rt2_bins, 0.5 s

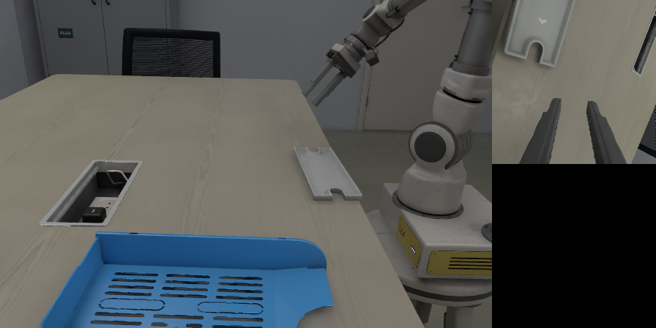R 263 -221 137, 64 18 -75, 71 25 66, 32. Camera 441 834 401, -1 -92 -40, -100 0 3

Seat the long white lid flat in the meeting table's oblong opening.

0 128 147 114 114 148 166 154
